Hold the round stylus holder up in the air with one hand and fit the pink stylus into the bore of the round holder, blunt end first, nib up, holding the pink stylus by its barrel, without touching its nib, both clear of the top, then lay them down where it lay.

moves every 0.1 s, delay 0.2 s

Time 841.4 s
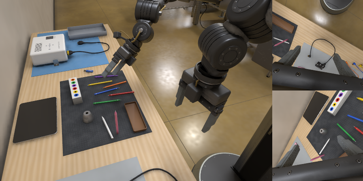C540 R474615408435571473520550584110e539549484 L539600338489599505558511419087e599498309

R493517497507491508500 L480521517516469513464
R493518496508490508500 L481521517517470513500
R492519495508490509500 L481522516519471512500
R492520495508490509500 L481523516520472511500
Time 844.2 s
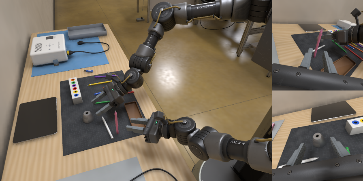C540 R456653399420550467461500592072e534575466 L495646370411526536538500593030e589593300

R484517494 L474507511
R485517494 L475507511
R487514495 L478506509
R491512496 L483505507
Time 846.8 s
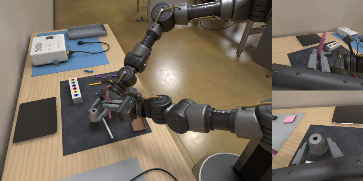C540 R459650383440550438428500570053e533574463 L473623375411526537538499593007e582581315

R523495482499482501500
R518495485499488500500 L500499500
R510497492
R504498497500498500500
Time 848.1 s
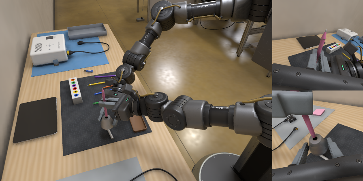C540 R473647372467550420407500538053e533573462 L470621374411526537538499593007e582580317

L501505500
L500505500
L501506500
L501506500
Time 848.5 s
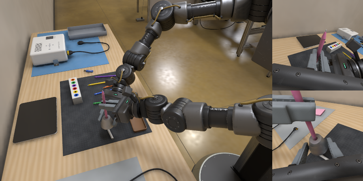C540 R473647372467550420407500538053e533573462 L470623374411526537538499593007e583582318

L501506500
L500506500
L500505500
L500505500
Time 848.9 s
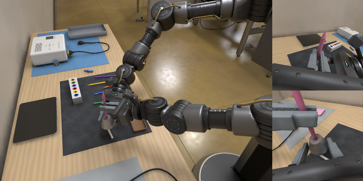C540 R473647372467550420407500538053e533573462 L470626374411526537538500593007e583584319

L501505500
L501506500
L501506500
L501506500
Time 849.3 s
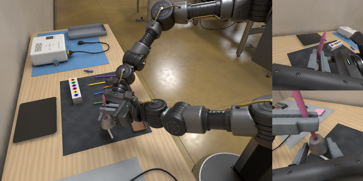C540 R473647372467550420407500538053e533573462 L470628374411526537538499593007e584585321

L500506500
L500506500
L500506500
L501505500
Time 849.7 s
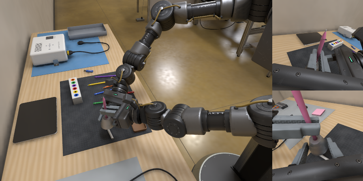C540 R473647372467550420407500538053e533573462 L470631374411526537538499593007e584588323

L501505500
R500498500 L501499500
hold
hold
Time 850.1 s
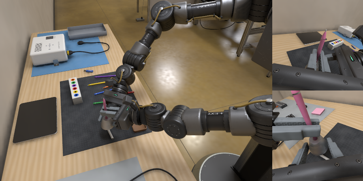C540 R473648372467551420407500538053e533573462 L470632375411526537538499593007e585589325

L501500500
hold
hold
L501500499500500500518
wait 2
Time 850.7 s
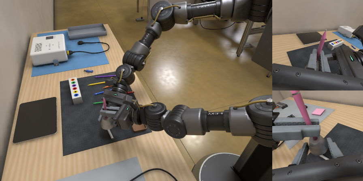C540 R473647372467550420407500538053e533573462 L470632375411526537538500593007e585589325

R501500500 L500499500
hold
hold
L504499498
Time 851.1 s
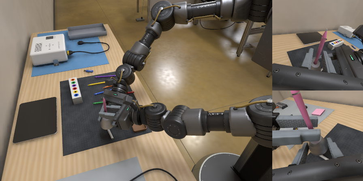C540 R473647372467550420407500538053e533574462 L470632374411526537538500593025e585589325

R501499500 L514497494
L525495489
L534494485
R499499501500502500500 L537494484
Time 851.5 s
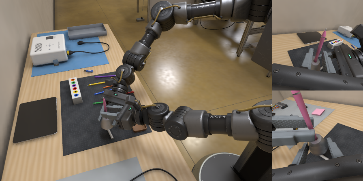C540 R473648372467550420407500538053e533574462 L473631373410526536538500593025e584588319

R493500506500507500500 L533496487
R486502512500512500500 L524497491
R480504517500516500500 L512499496
R476504521500520500500
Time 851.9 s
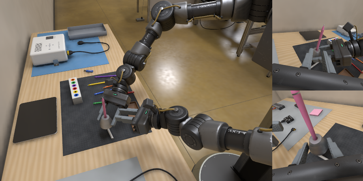C540 R471648373462550422410500543053e533574463 L487630368410526536537500593025e586584299

R472505524500524500500
R470506526500526501500
R470509526500527501500
R472511525500527501500
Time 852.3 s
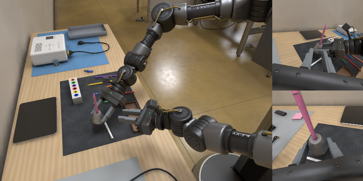C540 R461650382442550436426500568053e534576465 L489630367411526536538500593025e586583296

R477514522500525500500
R482517518500519500500
R487520513500512500500
R491522509
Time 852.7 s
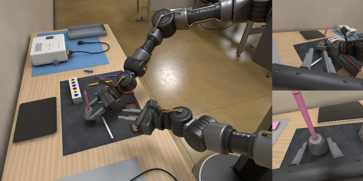C540 R450655392423550461454500589053e534581461 L489630367411526537538500593025e586583296

R495518504500502501500
R499512501
R501505500 L501499500
hold
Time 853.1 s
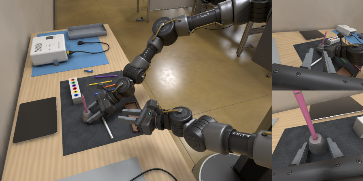C540 R446664395420550467462500592053e536588456 L489630367411526537538500593025e586583296

hold
hold
R500500499500500500519
hold
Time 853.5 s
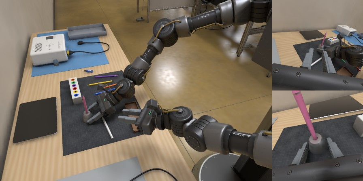C540 R446664395420550467462500592053e536589455 L489629367411526537538500593025e586583296

hold
hold
hold
L500500500
R501500500
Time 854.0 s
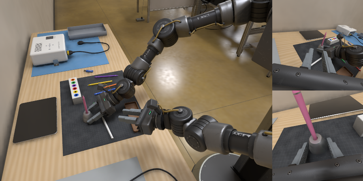C540 R446664395420550467462500592058e536589455 L489629367411526537538500593025e586583296

hold
R504496502e498493504
R512486505
R521476510
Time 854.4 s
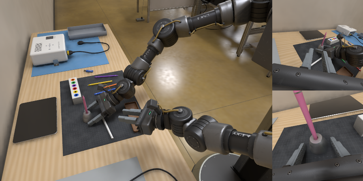C540 R447664395420550467462500592072e536589455 L489629367411526537538500593025e586583296

R531471514
R535471515
R532475513
R524483509
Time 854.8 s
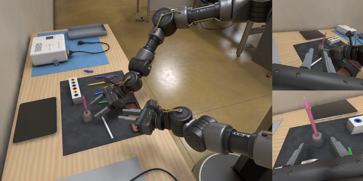C540 R456655399420550467462500592072e536581466 L489629367411526537538500593025e586583296

R512492505
hold
hold
hold
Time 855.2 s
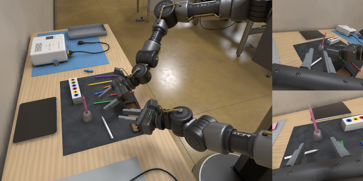C540 R464649403420550467462500592072e538576476 L489629367411526537538500593025e586583296

R501500500
hold
hold
hold
hold
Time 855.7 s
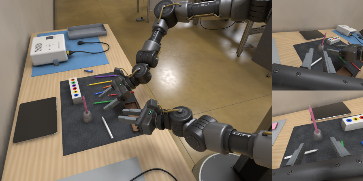C540 R464649403420550467462500592072e538576476 L489629367411526537538500593025e586583296

hold
hold
hold
hold
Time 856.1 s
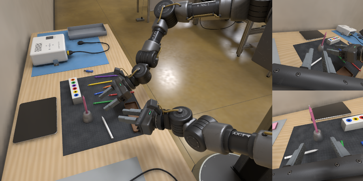C540 R464649403420550467462500592072e538576476 L489629367411526537538500593025e586583296

hold
hold
hold
hold
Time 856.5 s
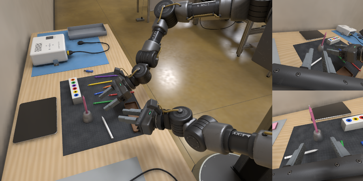C540 R464649403420550467462500592072e538576476 L489629367411526537538500593025e586583296

done
